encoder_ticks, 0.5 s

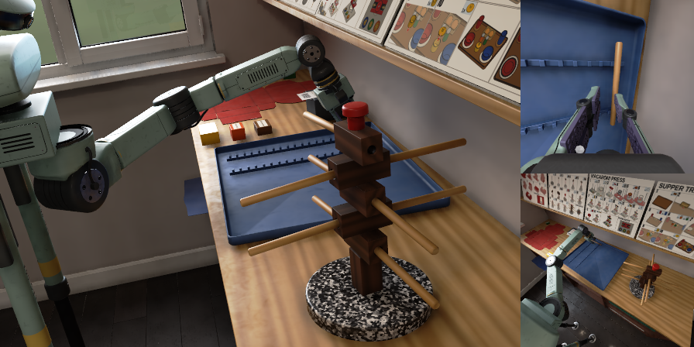R joints -50 95 76 63 94 81 82, 928 192 53, 40 -5 -91, 91 -8 41, 24. Torso joints 587. Base. Camera 384 -1121 564, 19 90 -39, 96 -26 -13
1478,3129,2908,2768,3122,2971,2979,24,587,0,0,2048

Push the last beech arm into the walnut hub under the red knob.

1520,3132,2914,2691,3123,2962,3040,24,587,0,0,2048
